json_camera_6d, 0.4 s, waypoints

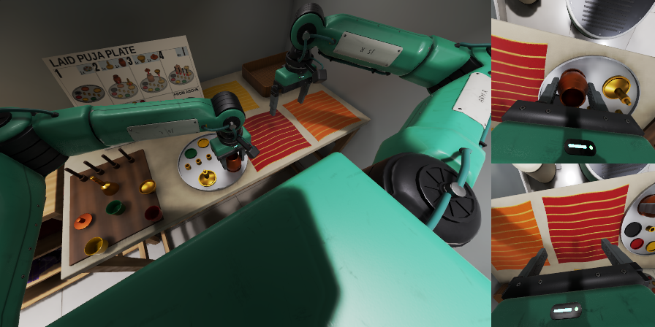R 139 -195 546, 0 54 84, -85 44 -29, 110. L -42 -8 557, 0 54 84, -86 44 -28, 56. Base. Head -32 57. Camera 1261, 0 -54 -84
{"right": {"position": [0.139, -0.195, 0.546], "rotation": [0.527, 0.714, -0.461, -0.850, 0.442, -0.286], "gripper": 0.110}, "left": {"position": [-0.042, -0.008, 0.557], "rotation": [0.518, 0.722, -0.459, -0.855, 0.437, -0.277], "gripper": 0.056}, "base": [0.000, 0.000, 0.000], "head": [-0.555, 0.996]}

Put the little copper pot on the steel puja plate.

{"right": {"position": [0.139, -0.195, 0.546], "rotation": [0.527, 0.714, -0.461, -0.850, 0.442, -0.287], "gripper": 0.110}, "left": {"position": [-0.043, -0.006, 0.558], "rotation": [0.518, 0.722, -0.460, -0.856, 0.437, -0.278], "gripper": 0.076}, "base": [0.000, 0.000, 0.000], "head": [-0.555, 0.996]}
